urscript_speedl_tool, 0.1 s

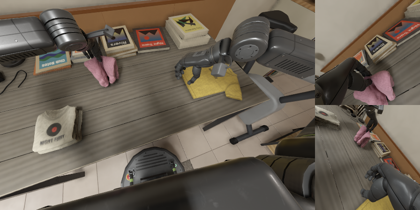R 127 340 296, 0 100 0, -81 0 59, 34, tips 15 23 125, 21 71 126, 4 71 125, -13 71 121, -27 74 110. L -252 342 411, -4 99 13, 31 14 -94, 0, tips 14 -38 125, 22 -52 126, 7 -53 126, -13 -47 122, -28 -49 109. Base. Head -12 52. Camera 1241, 3 89 45, 100 -4 0

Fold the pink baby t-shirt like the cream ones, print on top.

speedl(in_tool([0.000, 0.000, 0.000, 0.00, 0.00, 0.00]), a=5) # right
rq_move(166) # right
set_thumb([0.000, 0.000, 0.000]) # right
set_index([0.000, 0.000, 0.000]) # right
set_middle([0.000, 0.000, 0.000]) # right
set_ring([0.000, 0.000, 0.000]) # right
set_little([0.000, 0.000, 0.000]) # right
speedl(in_tool([-0.001, 0.114, 0.032, 0.23, 0.00, -0.02]), a=5) # left
rq_move(255) # left
set_thumb([0.000, 0.000, 0.000]) # left
set_index([0.000, 0.000, 0.000]) # left
set_middle([0.000, 0.000, 0.000]) # left
set_ring([0.000, 0.000, 0.000]) # left
set_little([0.000, 0.000, 0.000]) # left
set_base([0.000, 0.000, 0.00])
set_head([0.00, 0.00])
